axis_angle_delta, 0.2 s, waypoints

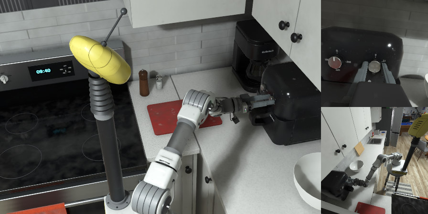R 630 475 1140, 100 0 -1, 0 -100 2, 31. Camera -73 -763 2207, 14 77 -63, 98 -21 -4

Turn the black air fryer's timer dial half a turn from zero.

position: 0.0 0.0 0.0; rotation: 1.00 0.00 -0.04 12.9; gripper: 0.0
